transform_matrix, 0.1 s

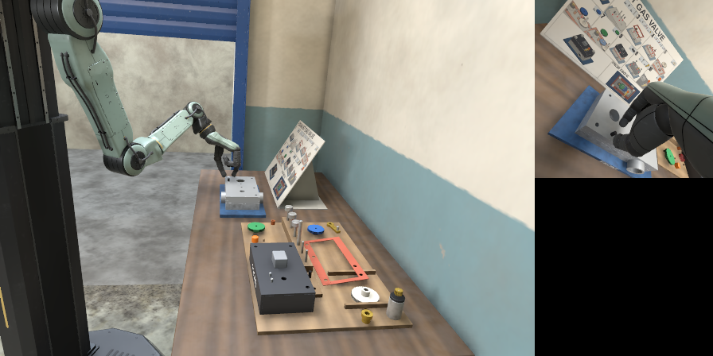R 320 484 900, 13 -13 -98, 96 27 9, 7, tips 19 37 149, 21 75 150, 8 52 89, -13 48 80. Base. Camera 748 -782 1343, -20 92 -32, 97 23 7
matrix: -0.252 0.959 0.128 0.320 0.955 0.268 -0.127 0.484 -0.156 0.090 -0.984 0.900; gripper: 0.007; thumb: 0.019 0.037 0.149; index: 0.021 0.075 0.150; middle: 0.008 0.052 0.089; ring: -0.013 0.048 0.080
base: 0.000 0.000 0.000

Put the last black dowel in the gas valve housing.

matrix: -0.252 0.959 0.128 0.320 0.955 0.268 -0.127 0.484 -0.156 0.090 -0.984 0.921; thumb: 0.019 0.038 0.149; index: 0.021 0.074 0.150; ring: -0.013 0.049 0.080
